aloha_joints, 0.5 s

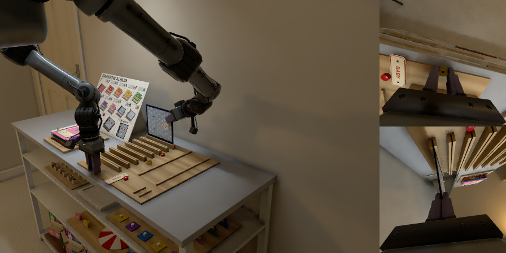R joints 43 30 -54 42 -47 28 16, 618 -196 143, 36 79 -50, -91 41 0, 6. L joints 56 3 -113 75 -57 -26 140, 322 -13 21, 0 0 -100, 35 94 0, 23. Torso joints 631. Base. Camera -513 -706 555, 88 33 -34, 34 -94 -1
[0.976, 0.056, -1.975, 1.304, -0.990, -0.462, 2.444, 0.24, 0.754, 0.524, -0.951, 0.729, -0.813, 0.495, 0.275, 0.07, 0.631, 0.000, 0.000, 0.000]

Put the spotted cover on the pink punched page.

[1.046, 0.122, -1.932, 1.459, -1.081, -0.473, 2.552, 0.20, 0.698, 0.616, -0.844, 0.956, -0.845, 0.391, 0.368, 0.00, 0.630, 0.000, 0.000, 0.000]
